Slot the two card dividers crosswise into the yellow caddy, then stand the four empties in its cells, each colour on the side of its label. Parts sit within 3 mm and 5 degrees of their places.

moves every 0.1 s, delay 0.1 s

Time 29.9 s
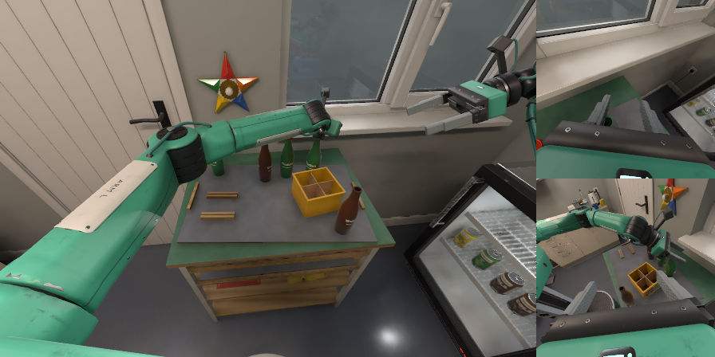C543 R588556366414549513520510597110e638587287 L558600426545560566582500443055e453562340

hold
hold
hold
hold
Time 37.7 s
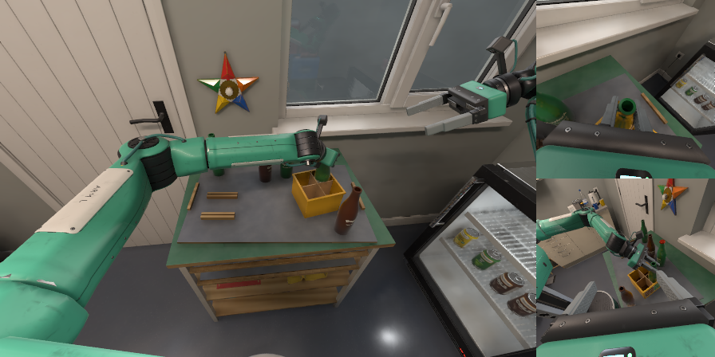C543 R588556366414549513520510597110e638588287 L554611401553561560575500434027e435569341

L499501499500500500512
hold
hold
hold
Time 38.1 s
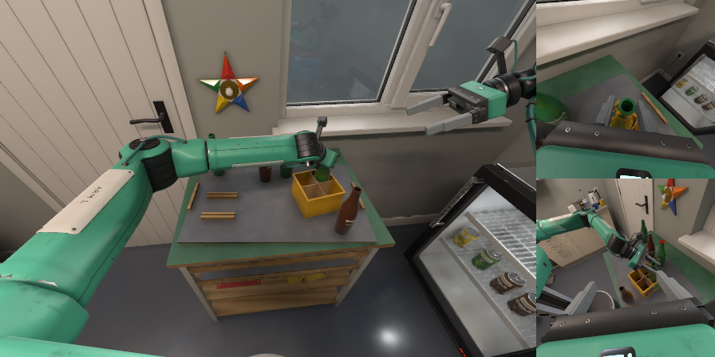C543 R588556366414549513520510597110e638588287 L554611401553561560575500434039e436569341

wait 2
L496489497
L495478493
L494470486500501500500
L495467476500502500505e490481501
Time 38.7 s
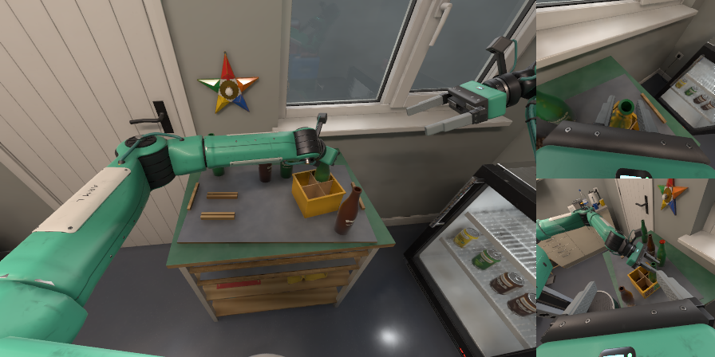C543 R588556366414548513520510597110e638588287 L553607400552561560575500434039e434567341

L500477465499502501500e495484501
L505489455499503501505e497494500
L508498451499504501500e501500500
L507500451499504501503e503501500
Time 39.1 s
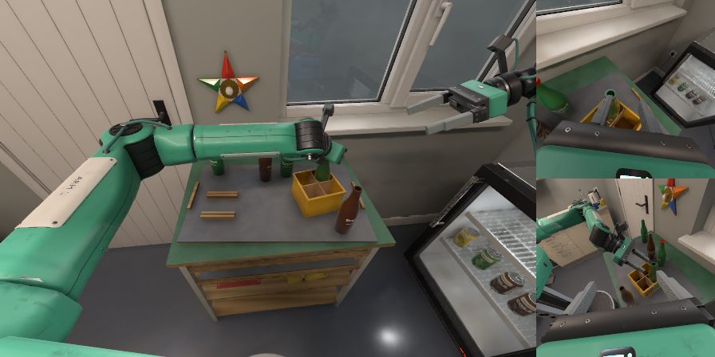C543 R588556366414548513520510597110e638588287 L554597383555562557572500431047e431561341

L508504451498505501500e506503500
L508503453499505501503e509503500
L507504456499504501500e511502500
L506504463499503501500
